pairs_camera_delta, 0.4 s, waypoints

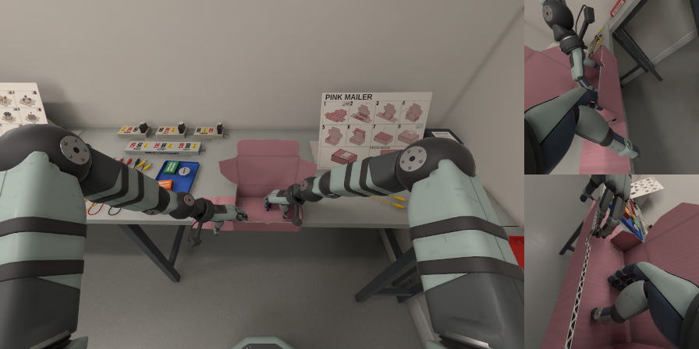R 49 130 743, 0 67 74, -86 -38 35, 51, tips 12 7 104, 18 71 105, 4 71 105, -10 73 102. L -99 169 688, 7 66 75, -92 34 -22, 81, tips 12 11 103, 17 -90 104, 3 -90 105, -10 -90 102. Base. Head 0 47. Camera 1447, 0 -68 -73

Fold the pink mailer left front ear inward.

R: position x=+5 y=+12 z=+8 rotation rx=-0.4 ry=-0.3 rz=-0.4 grip=+2 thumb thumb_x=+0 thumb_y=+0 thumb_z=+1 index index_x=+0 index_y=+1 index_z=+0 middle middle_x=+0 middle_y=+2 middle_z=+1 ring ring_x=+0 ring_y=+0 ring_z=+0 | L: position x=-6 y=-6 z=+8 rotation rx=-0.1 ry=+0.2 rz=+0.3 grip=-1 thumb thumb_x=+0 thumb_y=+0 thumb_z=+0 index index_x=+1 index_y=-1 index_z=+0 middle middle_x=+0 middle_y=+0 middle_z=+0 ring ring_x=-1 ring_y=-1 ring_z=-1 | base forward=+0 left=+0 turn_left=+0.0
